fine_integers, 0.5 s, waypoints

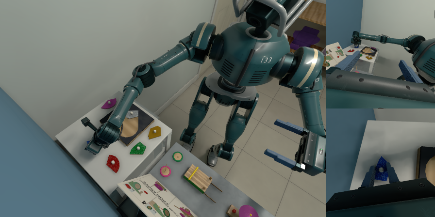R 620 -485 907, 5 -58 -81, -100 -10 1, 32. L 436 135 1155, -15 -99 -7, -99 15 4, 110. Base. Camera 814 -81 1619, -56 -23 -79, -42 91 3
62014,-48541,90654,19617,-17756,6304,3164,43551,13472,115505,11606,-13082,10383,11000,0,0,0

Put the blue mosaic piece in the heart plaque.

62103,-48533,90585,19628,-17754,6321,122,43547,13481,115502,11607,-13082,10380,11000,-11,-9,-1
